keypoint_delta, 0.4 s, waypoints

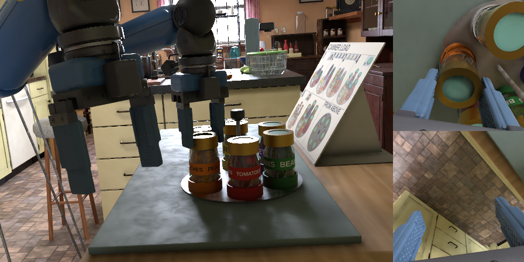R -96 131 449, 12 99 -9, 59 0 81, 94. L 0 174 763, 0 100 0, 87 0 50, 55. Base. Camera 290, -1 20 98, 100 7 0

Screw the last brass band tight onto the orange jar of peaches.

R500500500 L500504500494501443503501562 B500500500
